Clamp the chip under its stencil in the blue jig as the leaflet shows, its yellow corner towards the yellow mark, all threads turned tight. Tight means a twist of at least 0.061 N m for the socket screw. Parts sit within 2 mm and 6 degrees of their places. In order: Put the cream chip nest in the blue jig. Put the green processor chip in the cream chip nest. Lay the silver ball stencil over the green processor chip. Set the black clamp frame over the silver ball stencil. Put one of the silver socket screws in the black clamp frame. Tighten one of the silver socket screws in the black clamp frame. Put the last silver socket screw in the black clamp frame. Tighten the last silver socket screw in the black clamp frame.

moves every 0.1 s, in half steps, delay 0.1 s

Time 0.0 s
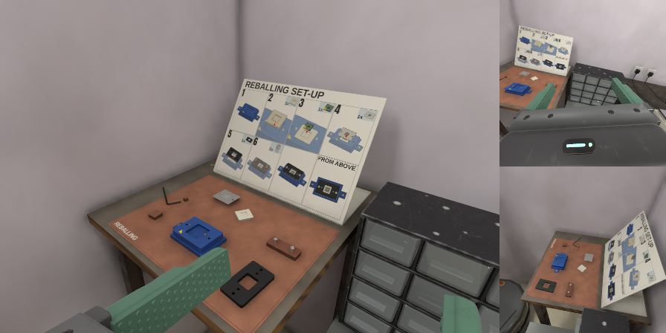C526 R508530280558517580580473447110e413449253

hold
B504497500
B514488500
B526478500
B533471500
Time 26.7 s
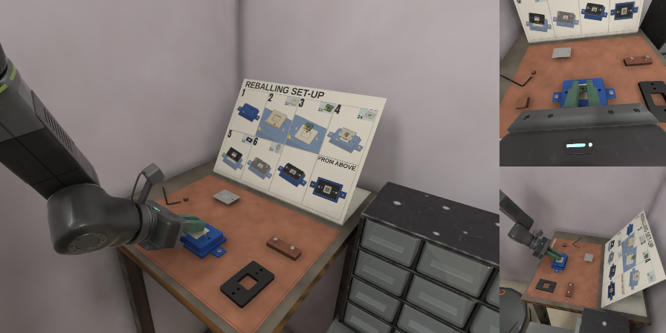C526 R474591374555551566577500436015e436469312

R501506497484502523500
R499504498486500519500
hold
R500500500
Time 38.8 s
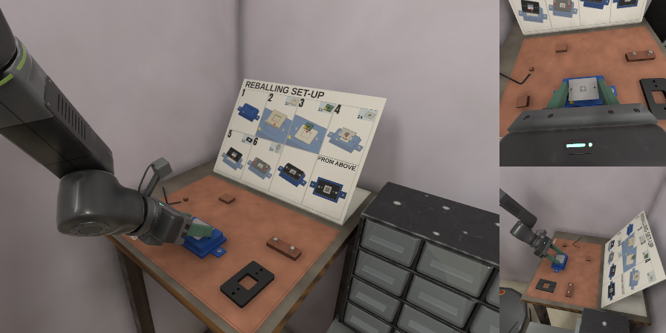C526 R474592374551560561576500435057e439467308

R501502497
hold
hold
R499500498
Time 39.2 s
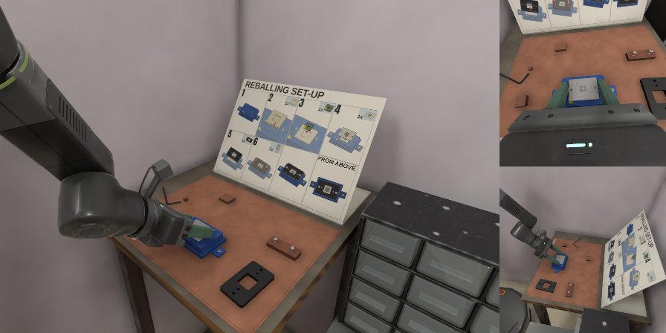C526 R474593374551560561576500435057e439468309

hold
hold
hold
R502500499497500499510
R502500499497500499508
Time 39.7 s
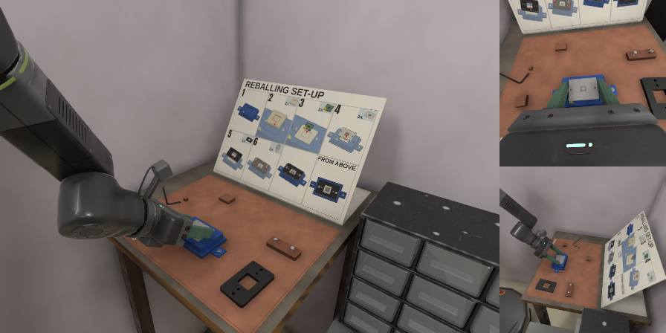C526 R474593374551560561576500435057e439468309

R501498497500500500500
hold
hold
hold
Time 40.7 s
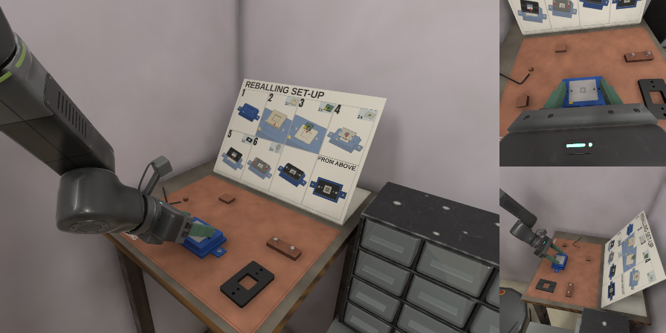C526 R475590374552561560576499435065e440466306

R565486428499504503500
R569494423498506501500
R571500422
R567502424500504500500
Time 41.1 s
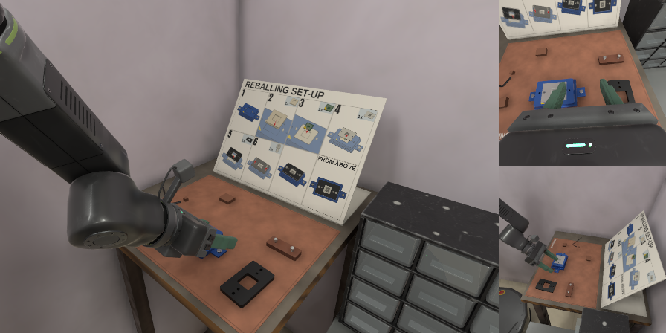C526 R488587359552562559575500434065e446462298

R556514436498504501500
R539528455498504501500
R521530477
R506524491
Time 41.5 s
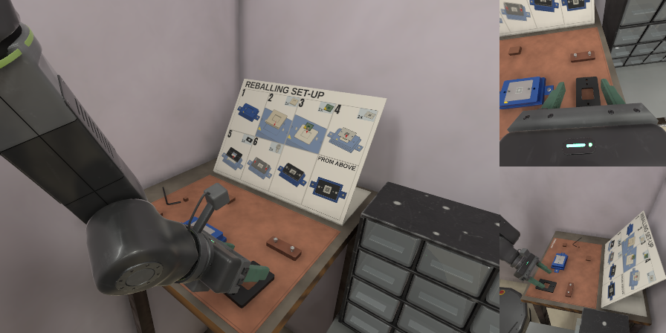C526 R500591346553563557573501432069e453463299

R501512497
hold
hold
hold
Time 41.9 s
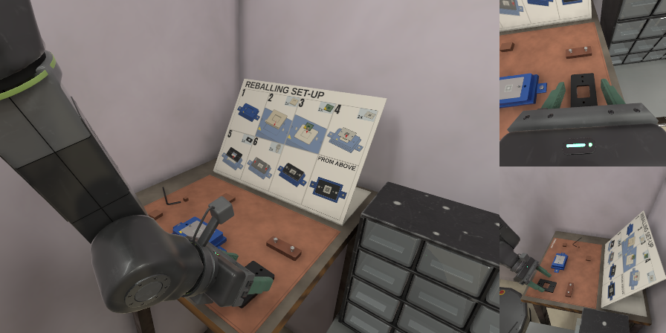C526 R501594345553563557573500432069e454465303

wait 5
R499502498500500500495
R499504498
R499506498
R499508498
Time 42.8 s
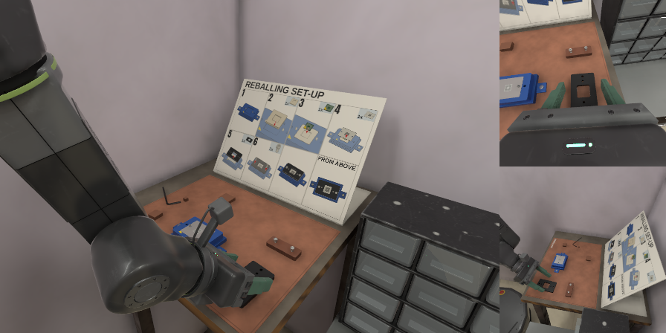C526 R501595345553563557573500432064e454466304

R499510498
R501512497
R502510499
R500506500
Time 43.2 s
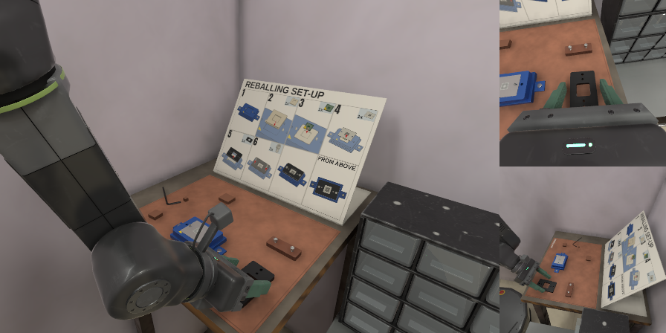C526 R501597345553563557573500432064e455468307

R499502498
hold
hold
R501498497502500499482
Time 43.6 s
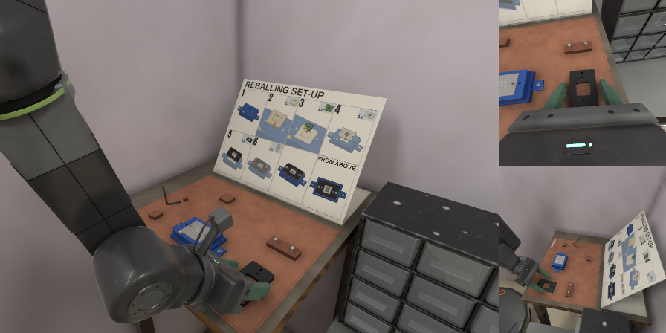C526 R501598345553563557573500432064e455469308

hold
hold
hold
hold
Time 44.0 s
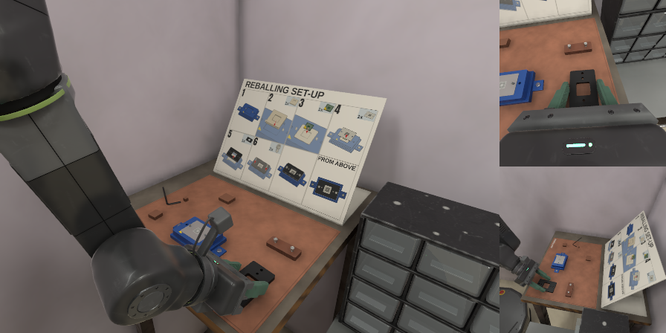C526 R501598345554562557573500432053e455469309

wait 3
R499488498
R497474502498498501500
R491460511492486506500
R483456521484470508500
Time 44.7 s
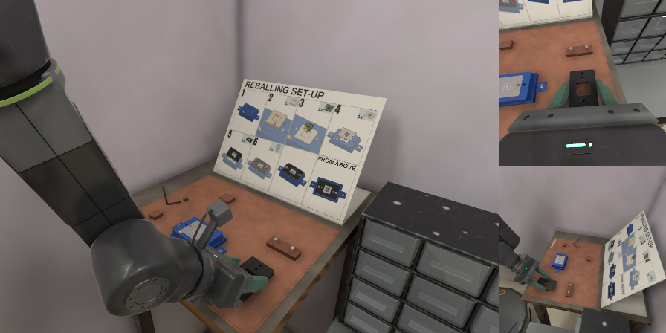C526 R500594346552563557574500433053e454466305

R476464525479458509500
R474480529477452508500
R472492530476450507500
R472496530476450504500
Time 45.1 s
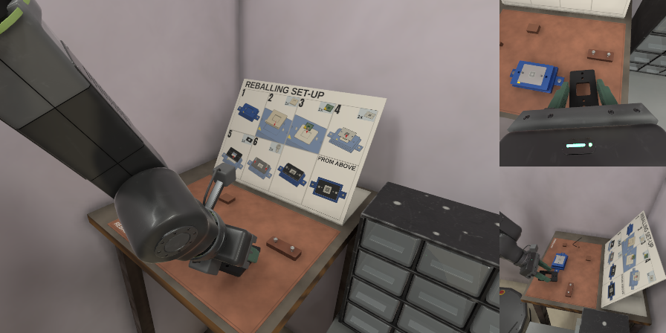C526 R495588352529576559592496461053e453459290

R471498529476450504500
R471500529479448504500
R470500527484448506500
R472498526488446508500
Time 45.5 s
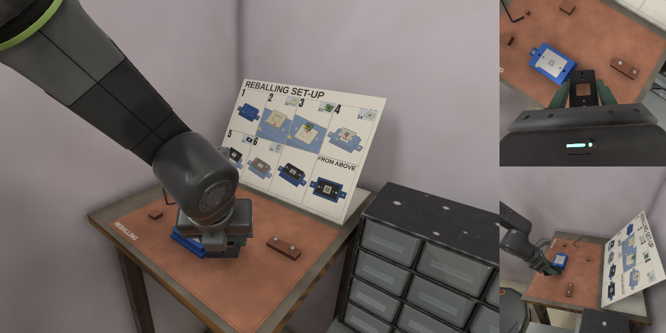C526 R489589359505586551600495500053e455459290

R473498525493446512500
R473498525500448514500
R475498524511448517500
R473498525518450519504
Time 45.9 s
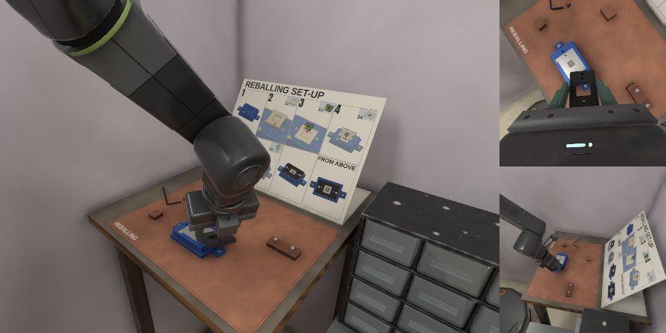C526 R483588364478587545592503540054e460461294

R472502526524454522500
R471502524530458523500
R474504522532466522500
R473508520529476519500
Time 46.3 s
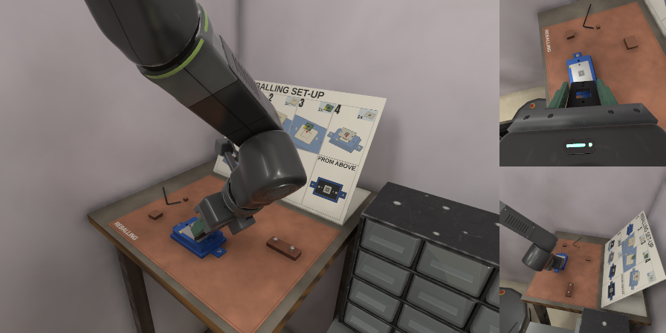C526 R480587367451574547572504569054e469467299

R471516522523486513500
R472520523517492511500
R472522523
R471522524504500507504
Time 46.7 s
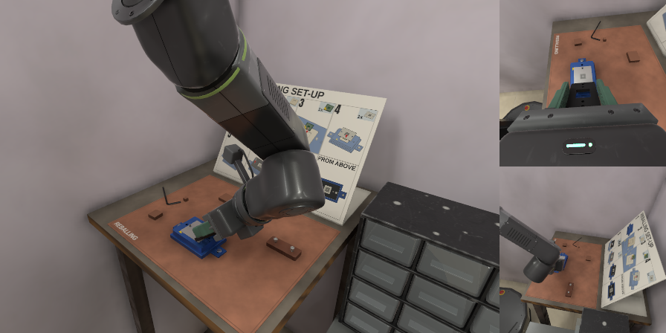C526 R479587368441563550564499576047e476471301

R491508504
hold
hold
hold
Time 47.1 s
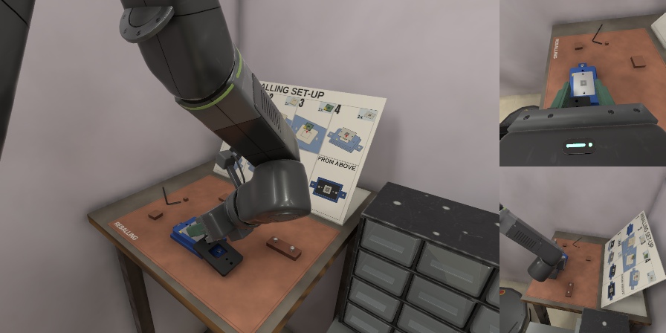C526 R476589371440562551564500577046e477473305

hold
R507498486502500503500
R517500472506500506522
R531502456507500507500
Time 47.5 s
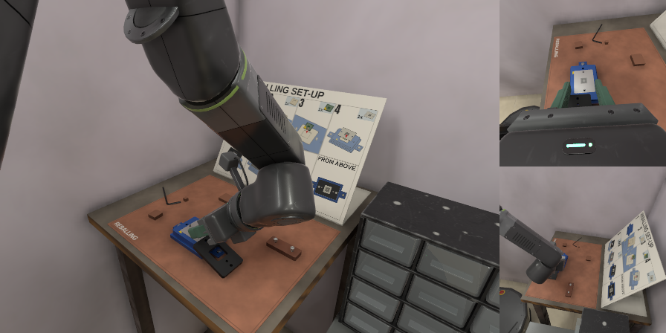C526 R478589369439560551564500576046e478473304

R535502448509500511500
R529502457507500510500
R516504473503500505500
R506502487
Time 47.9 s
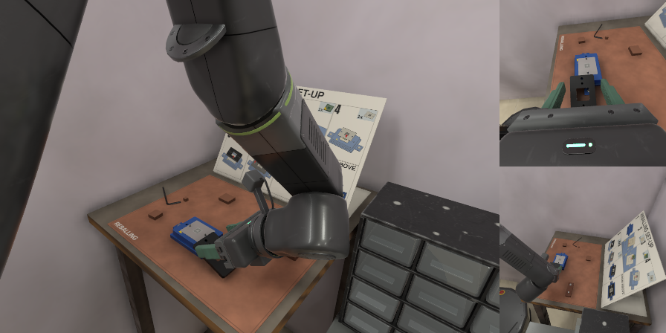C526 R484590359436554555565500576068e486475300

hold
R499500498
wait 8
R497498499
hold
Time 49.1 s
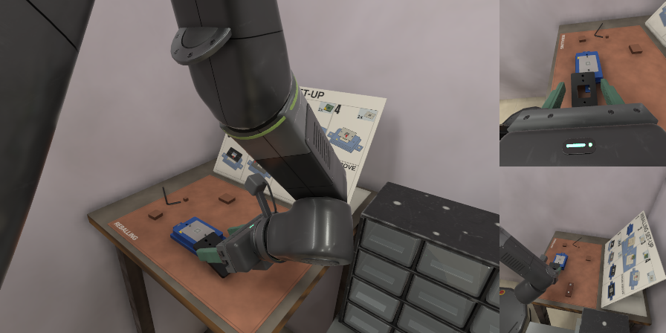C526 R485591359435553555565500576068e487476300

hold
R499500498
hold
R499500498501500502496
hold
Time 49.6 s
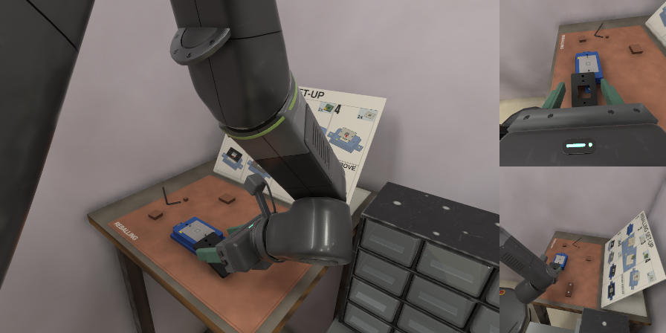C526 R484591359435553555565500576068e487476300

R498502501
R498506501
R497510499500502500500
R499512498
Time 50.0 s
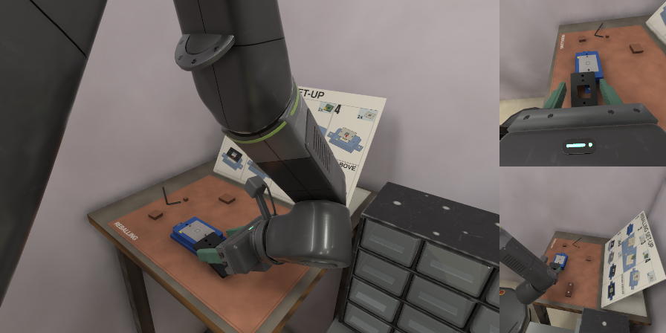C526 R484592359435553555565500576064e488477301

R499512498
R500510500
R499506498
R499502498
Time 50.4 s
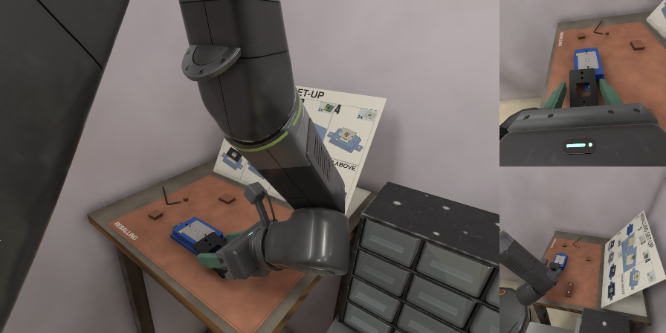C526 R484594359435553555565500576064e489478302

hold
R499500498500500500482
hold
hold
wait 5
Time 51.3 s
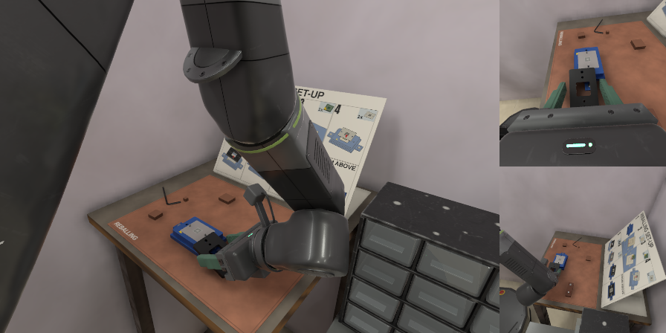C526 R484595359435553555565500576064e489479302

hold
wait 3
R499486498
R497474502498500497500
R484468520491500487500
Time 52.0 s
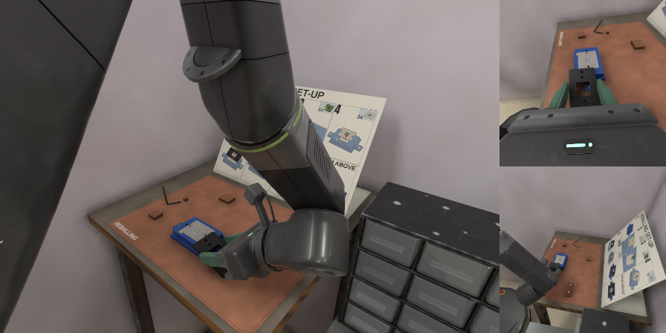C526 R484594359435553555565500576053e489478302

R471466539483498478500
R466478547478498474500
R469494544478500474500
R479506530486500483500
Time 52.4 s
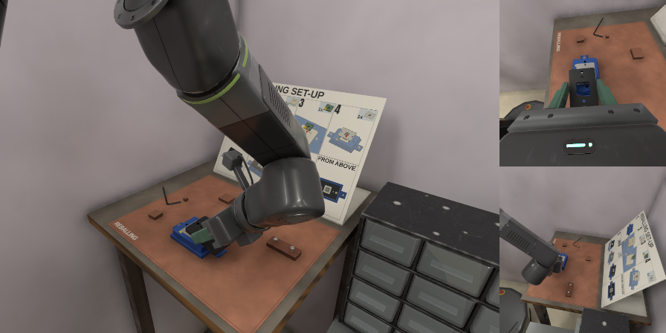C526 R479588366443567548564500576053e475470301

R489510512494500492500
R496508501
hold
R501498497500500500500
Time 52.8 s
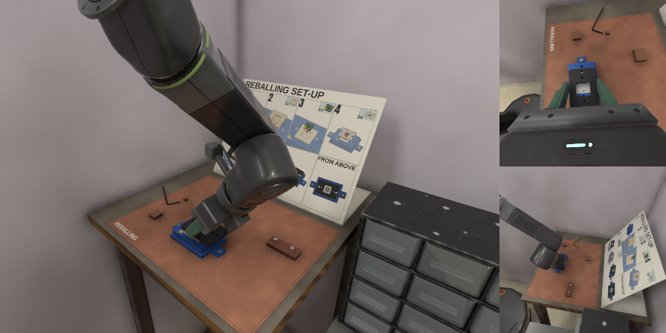C526 R476590371449575543565500576053e470470304

R501498497
hold
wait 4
R490498507
R480498513
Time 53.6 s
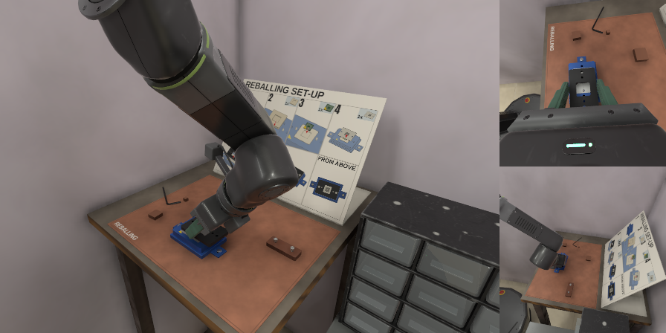C526 R476590371449575543565500576053e470470304

R478500514499500498500
R485500510
R490502507
hold
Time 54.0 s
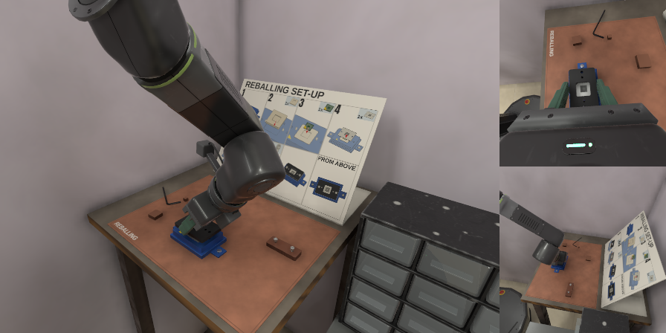C526 R472590374450576542565500576053e468470305

R497500499
R499500498
hold
R501502497
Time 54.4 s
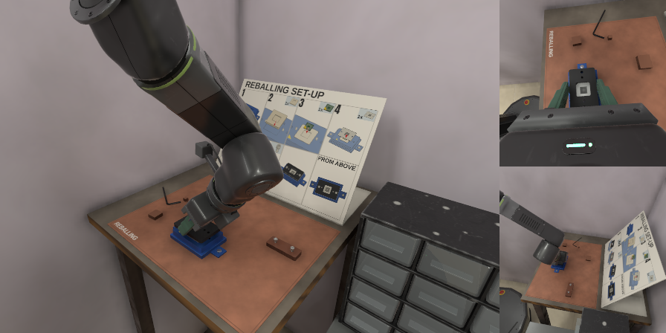C526 R472591375450576542565500576053e467470306

hold
R499502498
R499502498
R498502497
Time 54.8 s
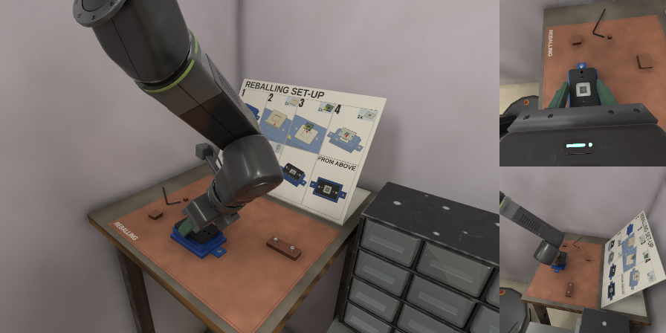C526 R472592375450576542565500576053e468471307

R498502497
R501502497
hold
hold
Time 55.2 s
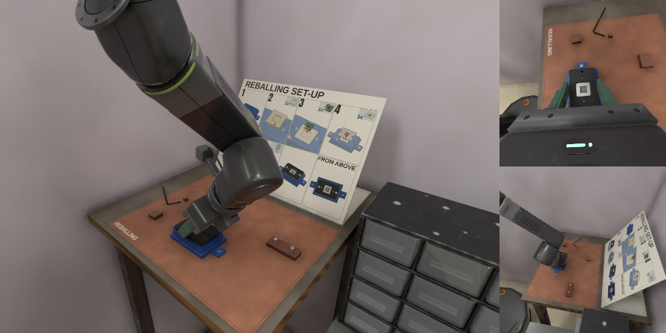C526 R472593374450576542565500576053e468471307

hold
R499498498500500500510
R499498498500500500508
hold
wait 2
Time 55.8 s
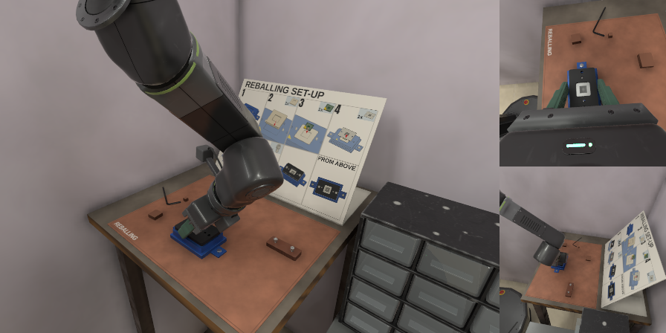C526 R472593375450576542565500576061e468471307

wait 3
R501488497
R507478496499498498465
R531478492489486488500
R558482490482476476500
